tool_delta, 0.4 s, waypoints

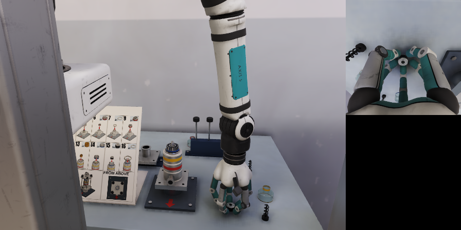R 163 504 628, 0 100 0, -50 0 87, 31, tips 0 -23 146, 22 -7 147, 14 19 147, -14 19 147, -21 -7 147. Base. Camera 520, 0 34 94, 100 1 0

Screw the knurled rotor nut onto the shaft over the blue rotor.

R500500500500500500485t500507499i489503497m493492497r507492497l507503497
